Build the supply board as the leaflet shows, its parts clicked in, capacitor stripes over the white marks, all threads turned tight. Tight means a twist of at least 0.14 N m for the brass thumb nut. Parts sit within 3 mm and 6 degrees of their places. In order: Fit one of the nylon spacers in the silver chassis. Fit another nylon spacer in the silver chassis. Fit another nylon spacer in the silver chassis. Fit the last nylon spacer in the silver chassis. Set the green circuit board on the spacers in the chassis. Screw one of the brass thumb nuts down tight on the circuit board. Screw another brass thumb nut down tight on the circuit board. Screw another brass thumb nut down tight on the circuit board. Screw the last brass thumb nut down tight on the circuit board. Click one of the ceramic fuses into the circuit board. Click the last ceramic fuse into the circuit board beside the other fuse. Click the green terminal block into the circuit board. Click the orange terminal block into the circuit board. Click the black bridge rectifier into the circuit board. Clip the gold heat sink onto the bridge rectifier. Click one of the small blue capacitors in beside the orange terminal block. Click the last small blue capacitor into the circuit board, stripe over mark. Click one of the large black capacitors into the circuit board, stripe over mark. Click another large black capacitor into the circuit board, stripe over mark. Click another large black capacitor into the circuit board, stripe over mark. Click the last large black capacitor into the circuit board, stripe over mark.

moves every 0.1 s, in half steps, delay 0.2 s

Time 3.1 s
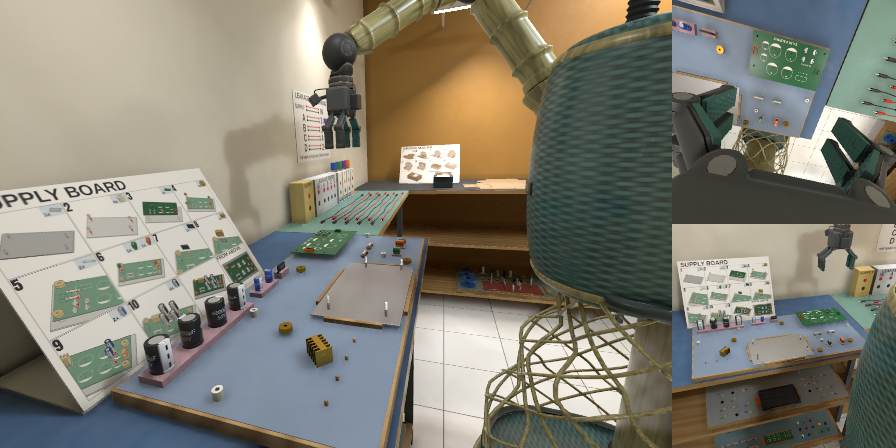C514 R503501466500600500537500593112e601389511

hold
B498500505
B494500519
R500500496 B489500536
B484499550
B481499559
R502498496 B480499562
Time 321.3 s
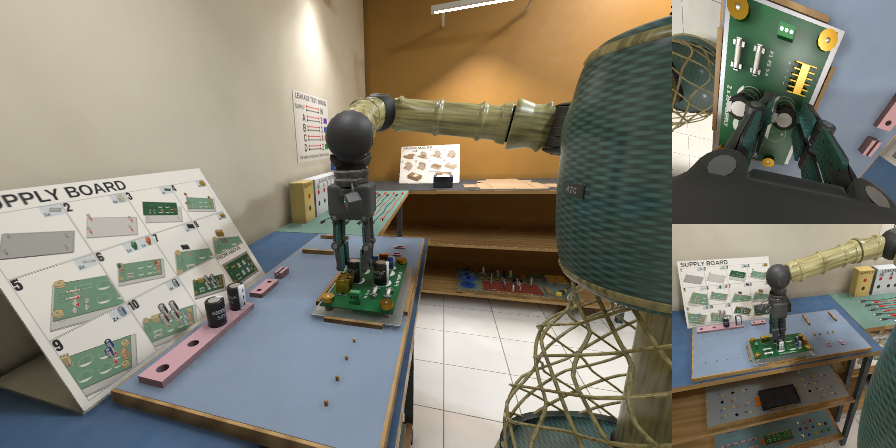C514 R504550395500600500405500531034e532474511

R447464473500462500500e488494465
R420472458500442500500e478500443
R407482449502430501500e473514432
R403488447502424501500e472520425
R402498449499422502500e474522424
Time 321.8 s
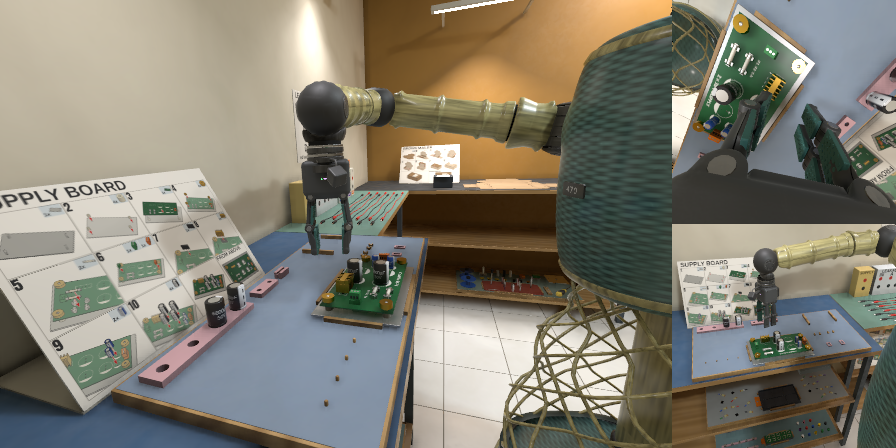C514 R488540386500600500401500489043e528474500

R402502449499422502500e478520421
R403506447499422502500e479526415
R403512447499422502500e482528412
R410520453500430504500e485526411
R420524458500440504500e490526418
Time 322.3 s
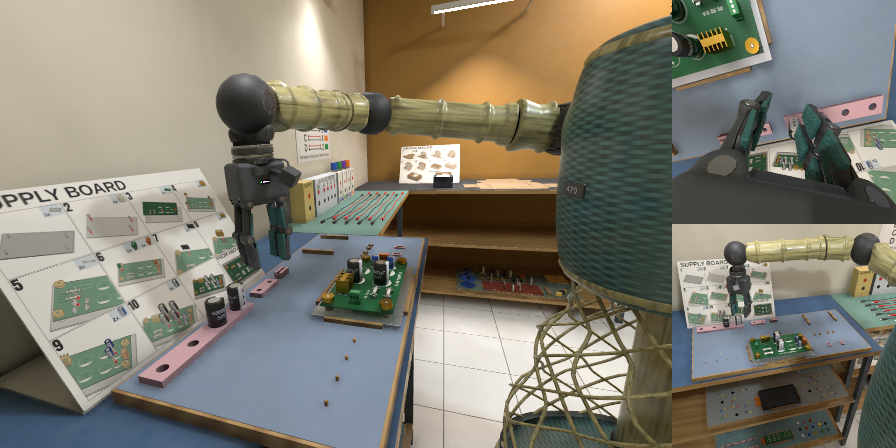C514 R461541372501600500435501424042e522481476

R440528467498454504500e494524437
R461530479498470504500e496522461
R479524492501484503500e499516479
R493516497501494503500
R498506499
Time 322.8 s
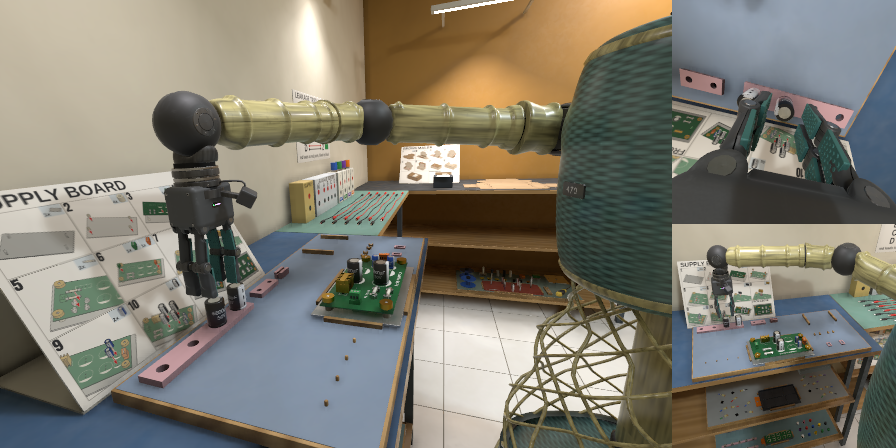C514 R447548365501600500468500405043e520487460

hold
hold
hold
hold
R500510500
R500520500
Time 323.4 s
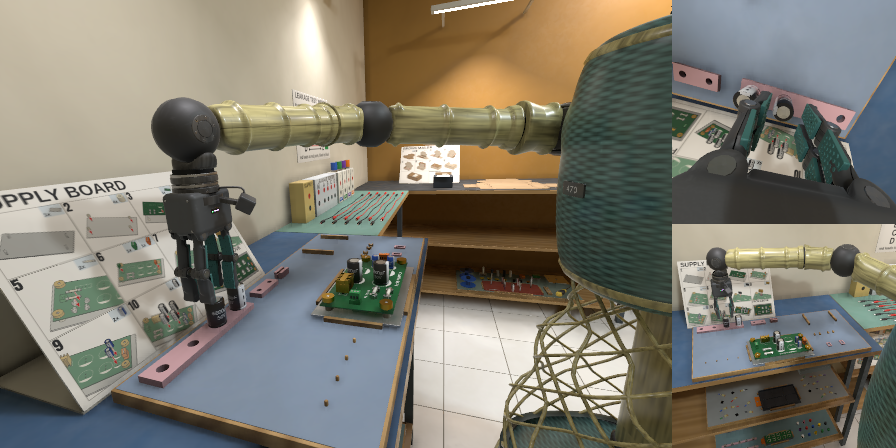C514 R446549365500600500468500405043e520487460

R500524500
R500520500
R500512500
R500506500
hold
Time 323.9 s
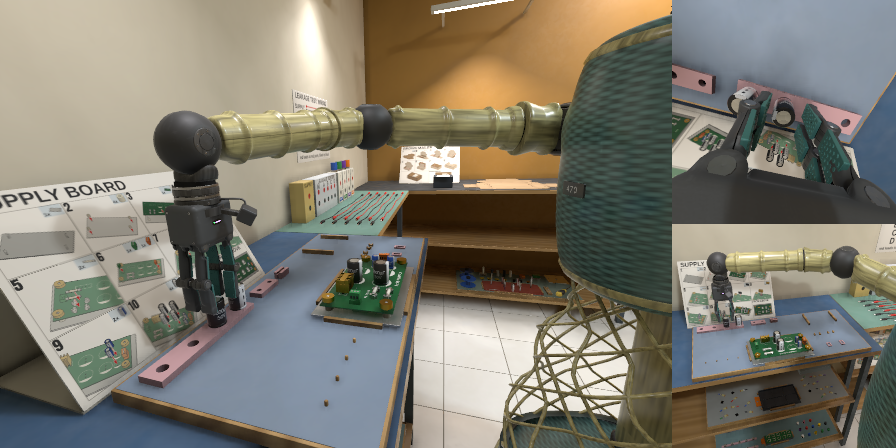C514 R446553365500600500468500405043e520489460

R503500499500498500460
R502500501500498500460
R500500500500500500462
hold
hold
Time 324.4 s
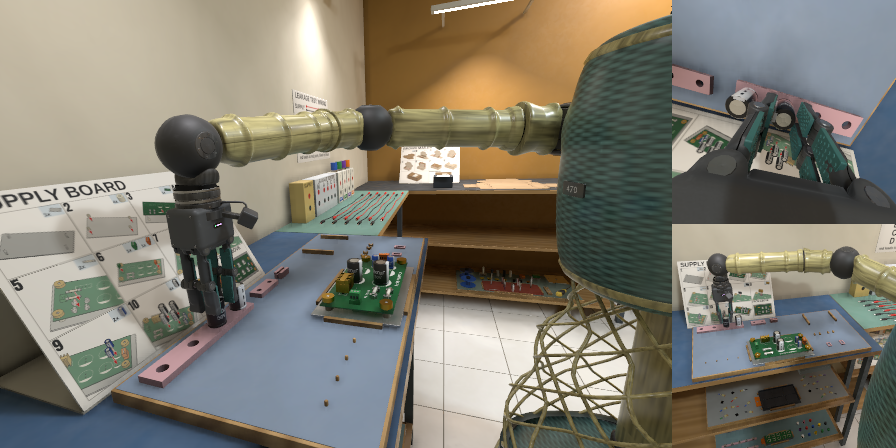C514 R446554365500600500469500405027e520489460

hold
R500480500500502500500e500496500
R505460503500506500500e501484507
R524440516500522500500e504466533
R545432530500540500500e508454562
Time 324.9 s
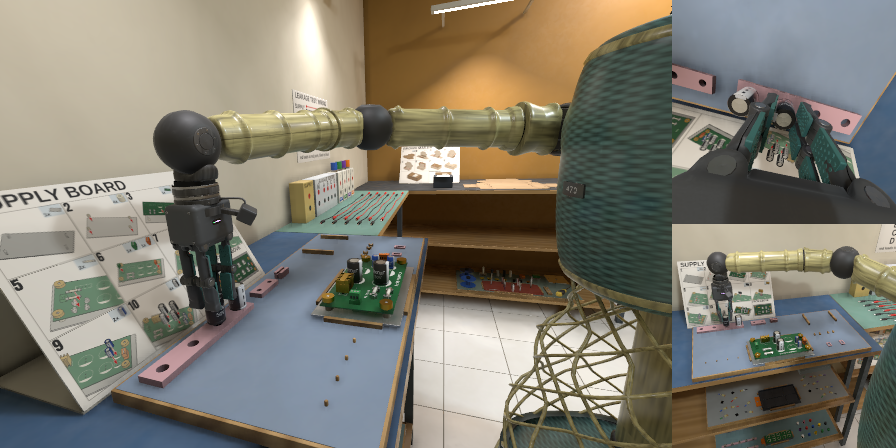C514 R447550365500600500467500406027e520488461

R568438548500554500500e511458585
R587452559499562497500e516460601
R595466565499568497500e521466605
R599474567499574497500e526468603
R603486568499576497500e529472598
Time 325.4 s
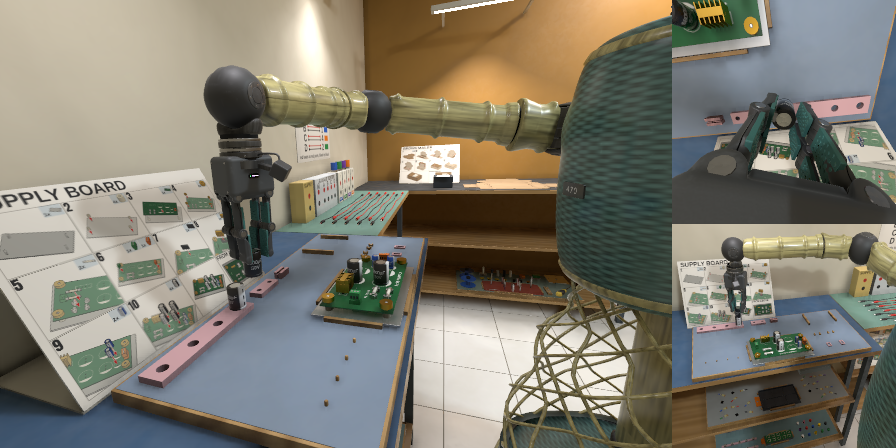C514 R466536378498600499425498434027e524476485

R603492568500574496500e531478592
R601500568500572496500e534480587
R601508568500572496500e538482584
R594516562501564498500e537490577
R581522554501552498500e532496564
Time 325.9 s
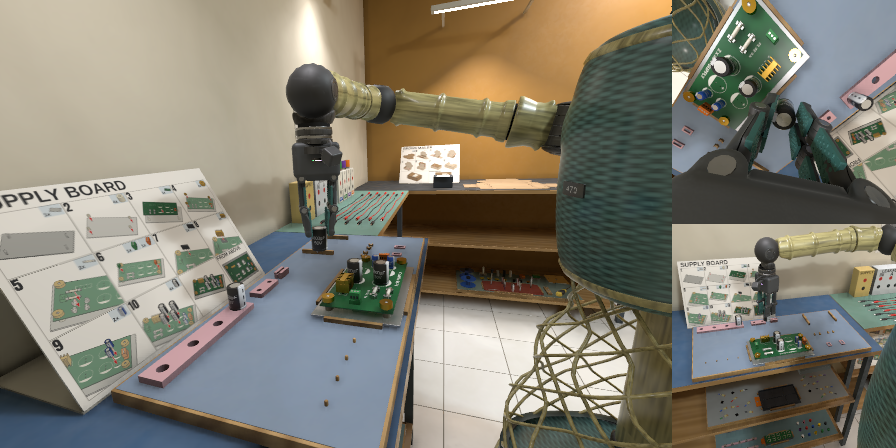C514 R494534397498600499400498499027e533470511

R559534539500540496500e521508545
R539544525500526496500e511514527
R519548511501514498500e501520512
R505542503e496522500
R501528498
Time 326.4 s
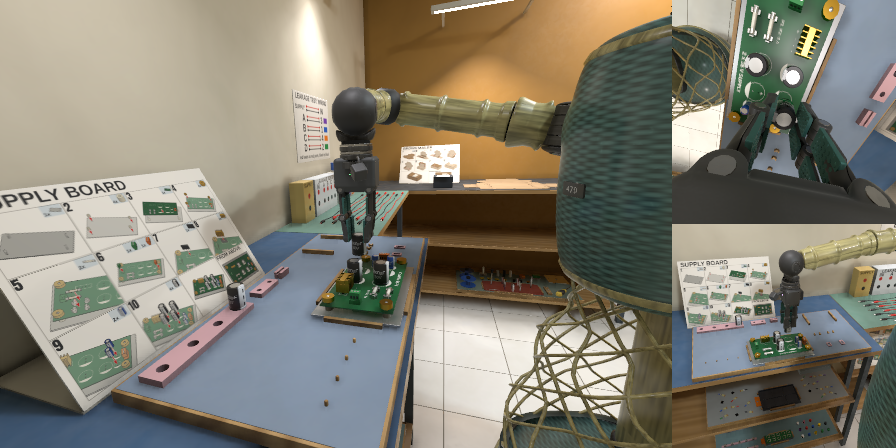C514 R508544406499600500405499531027e538472522

R501514498
R500504500
hold
hold
hold
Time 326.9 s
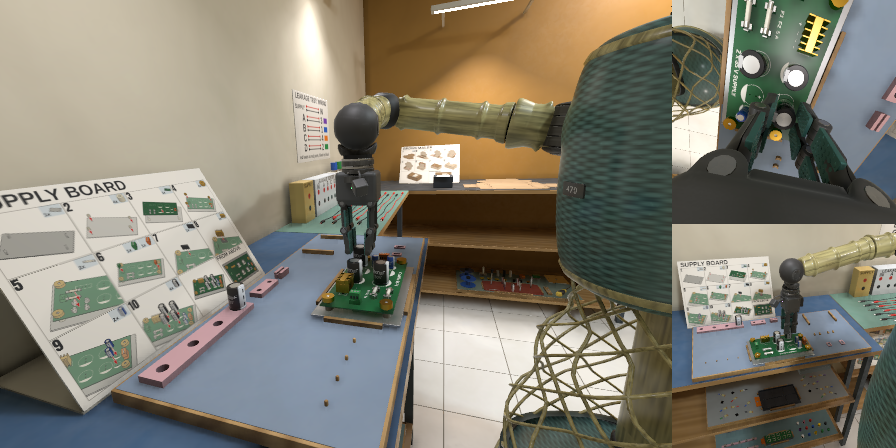C514 R508548406499600500405499531027e538474522

hold
R501502498
R501506498
R501506498
R501506498
R500506500
R500506500
R500510500
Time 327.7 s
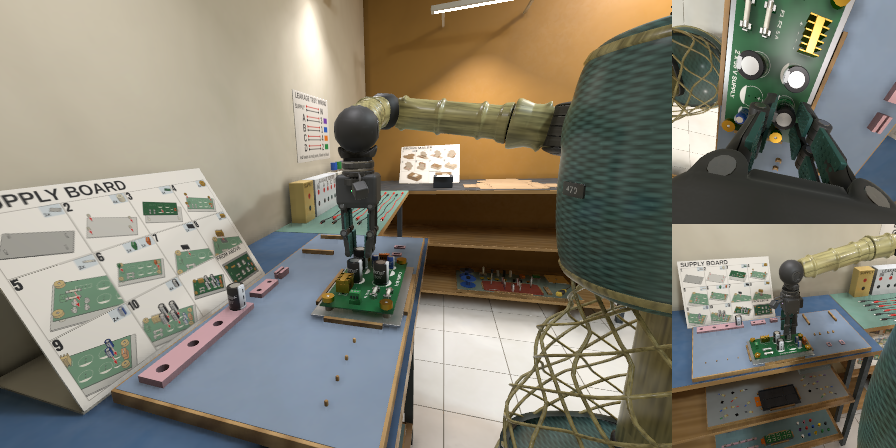C514 R508550406499600500405499531027e538474522

R500512500
R501512498
R501514498
R498514499
R498512499
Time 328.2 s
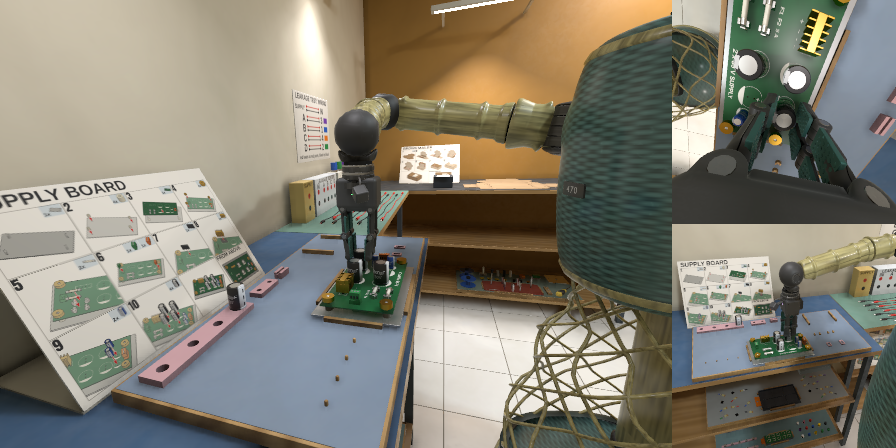C514 R508552406499600500405499531027e537475521

R500506500e499512502
R500502500
R500500500
hold
hold
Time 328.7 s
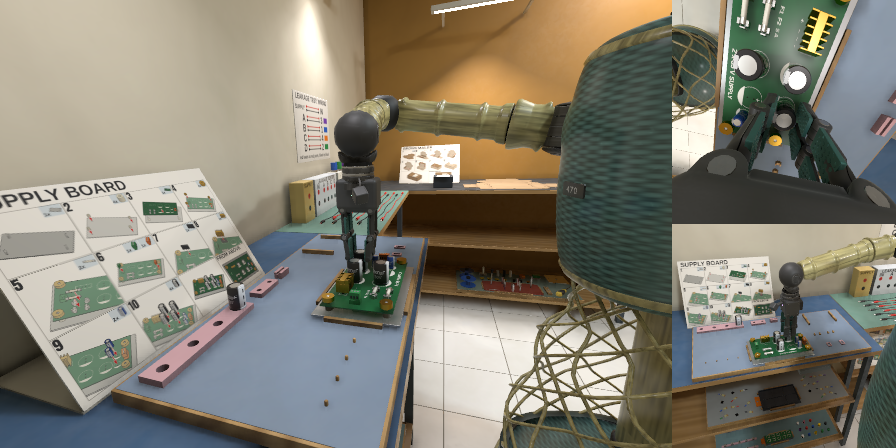C514 R508552406499600500405500531027e537476522

R499506497
R501512498
R501516498
R500520500
R498516499
hold
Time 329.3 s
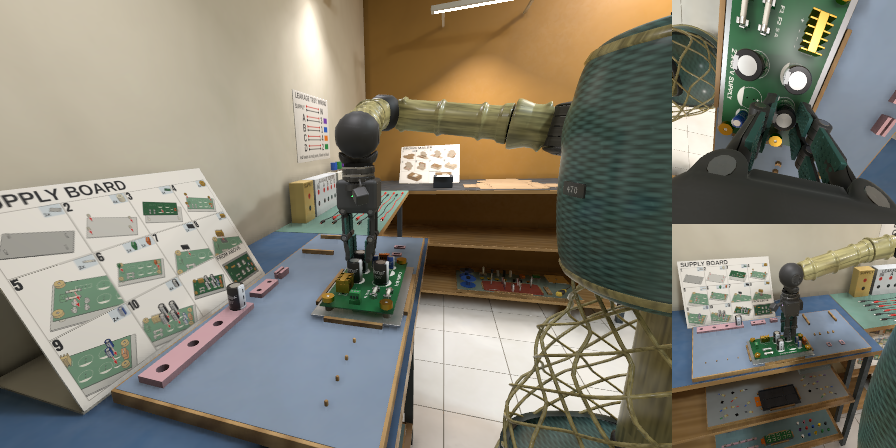C514 R508552406499600500405499531027e537476521

R498510499
R500504500
R500502500
hold
hold
